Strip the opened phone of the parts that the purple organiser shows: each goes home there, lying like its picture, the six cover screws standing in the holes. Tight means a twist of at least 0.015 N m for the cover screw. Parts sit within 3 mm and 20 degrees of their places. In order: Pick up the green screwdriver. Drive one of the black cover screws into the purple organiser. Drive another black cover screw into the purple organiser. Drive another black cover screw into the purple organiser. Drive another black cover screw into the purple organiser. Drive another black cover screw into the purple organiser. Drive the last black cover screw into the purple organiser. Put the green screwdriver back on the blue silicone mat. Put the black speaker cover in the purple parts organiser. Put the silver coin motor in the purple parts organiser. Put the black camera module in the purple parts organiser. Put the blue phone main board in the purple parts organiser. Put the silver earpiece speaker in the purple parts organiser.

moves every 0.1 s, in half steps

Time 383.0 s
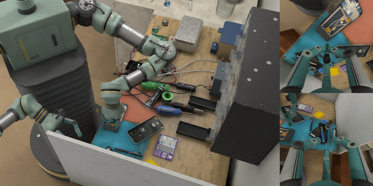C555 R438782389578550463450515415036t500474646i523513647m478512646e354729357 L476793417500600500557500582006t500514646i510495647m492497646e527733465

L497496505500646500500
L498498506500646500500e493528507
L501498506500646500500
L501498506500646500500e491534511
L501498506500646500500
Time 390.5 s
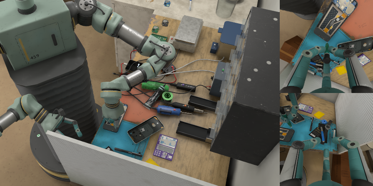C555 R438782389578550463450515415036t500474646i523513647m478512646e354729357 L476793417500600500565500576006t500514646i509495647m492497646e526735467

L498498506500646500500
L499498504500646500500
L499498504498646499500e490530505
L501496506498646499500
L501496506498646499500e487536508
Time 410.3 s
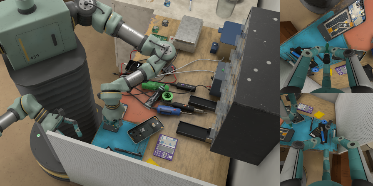C555 R438782389578550463450515415036t500474646i523513647m478512646e354729357 L477794417501600500520500598006t500514646i510495647m492497646e526733466

L502504501500352500500
L503504502499352502500
L503504502499352502500
L504504505500352500500e504486501
L504502505500360500500
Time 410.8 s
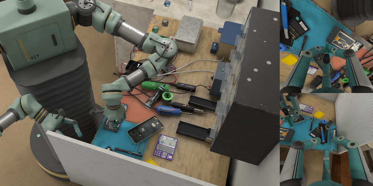C555 R438782389578550463450515415036t500474646i523513647m478512646e354729357 L477794416500600500424500565006t500514646i510495647m492497646e528729465

L502496504500400500500
L501492503500446500500
hold
L499492502t499471481i475520478m523521478
Lt499474484i479518483m519519483
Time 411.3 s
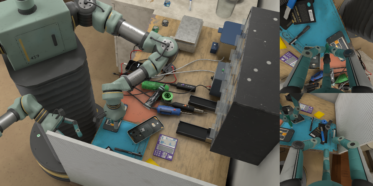C555 R438782389578550463450515415036t500474646i523513647m478512646e354729357 L478794417500600500407500536006t500514646i510495647m492497646e528726465

Lt499474484
Lt499474484
L499496502500508500500t499472483
L497496501500546500500
L497494501500592500500
L494494501500628500500t499472482e496522502
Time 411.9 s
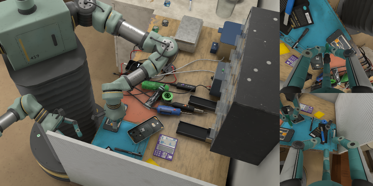C555 R438782389578550463450515415036t500474646i523513647m478512646e354729357 L478793417500600500417500555007t500514646i510495647m492497646e528727465

L494494501500642500500t499470480i477519481m521519481
L493496503500646500500t499468478i474521477m525521477
L494498501500646500500t499466476i471522473m528522473e493528503
L493498503500646500500t499466476i469523471m529523471
L495498504500646500500t499467476
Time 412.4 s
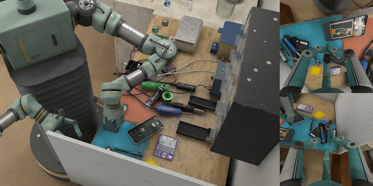C555 R438782389578550463450515415036t500474646i523513647m478512646e354729357 L477793417500600500496500600006t500514646i510495647m492497646e527732465

L497498505500646500500t499467476i470523471e494528506
L497498505500646500500
L497498505500646500500
L497498505500646500500e491532506
L498498506500646500500
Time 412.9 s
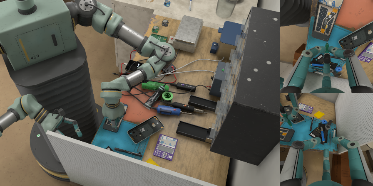C555 R438782389578550463450515415036t500474646i523513647m478512646e354729357 L476793417500600500591500542006t500514646i509495647m492497646e526737467

L499498504500646500500
L501496506498646499500e488530507
L501496506500646500500
L502498504500646500500
L503498502500646500500e486536507
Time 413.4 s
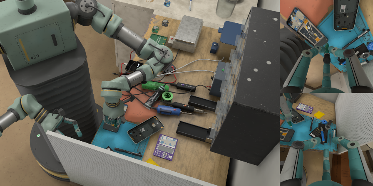C555 R438782389578550463450515415036t500474646i523513647m478512646e354729357 L477793418500600500581500441006t500514646i509495647m492497646e524743469

L503498502500646500500
L503498502498646499500
L502498501498646499500e482536505
L502498501500646500500
L501496498500646500500e476540501
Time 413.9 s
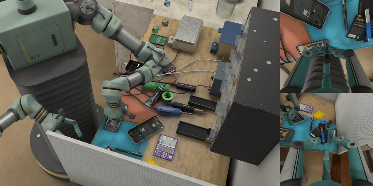C555 R438782389578550463450515415036t500474646i523513647m478512646e354729357 L478793418500600500487500401006t500514646i509495647m492497646e521751471

L501496498500646500500
L499498497500646500500
L499498497500638500500e475538498
L499500497500598500500
L500502500498552499500
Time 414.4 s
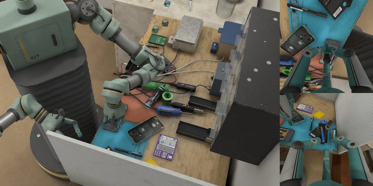C555 R438782389578550463450515415036t500474646i523513647m478512646e354729357 L478793417500600500409500458006t500514646i509495647m492497646e516758471

Le497504501
Lt499471481i476520478m523520478
Lt499474484i480518483m519518483
Lt499474484
Lt499473483
Lt499472482
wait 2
L499498502
L499500502e501498498
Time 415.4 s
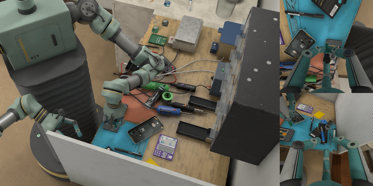C555 R438782389578550463450515415036t500474646i523513647m478512646e354729357 L478793417500600500407500465007t500514646i510495647m492497646e516758471

L499504502e502498501
L499508502500492500500e502496501
L498506503500452500500e507488500
L497504505500406500500i477519481m521519481
L497504508502370501500t499469479i474521477m524521477
